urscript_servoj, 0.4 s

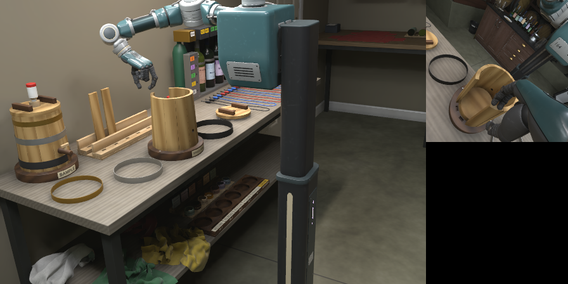R joints 97 12 -109 61 122 -112 -148, 535 -56 259, 0 -5 -100, -96 -28 1, 30, tips 16 24 125, 24 70 126, 6 69 125, -10 41 63, -21 39 58. Torso joints 843. Base. Camera -526 1222 676, 48 -79 -37, -86 -50 -4
servoj([1.6901, 0.2018, -1.9097, 1.0582, 2.1258, -1.9475, -2.5786])
rq_move(174)
set_thumb([0.016, 0.024, 0.125])
set_index([0.024, 0.070, 0.126])
set_middle([0.006, 0.069, 0.125])
set_ring([-0.010, 0.041, 0.063])
set_little([-0.021, 0.039, 0.058])
set_torso([0.843])
set_base([0.000, 0.000, 0.0000])

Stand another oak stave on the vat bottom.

servoj([1.6511, 0.2037, -1.8973, 0.8231, 2.2908, -1.8738, -2.2960])
rq_move(175)
set_thumb([0.015, 0.024, 0.124])
set_ring([-0.010, 0.041, 0.065])
set_little([-0.021, 0.039, 0.059])
set_base([0.000, 0.000, 0.0004])
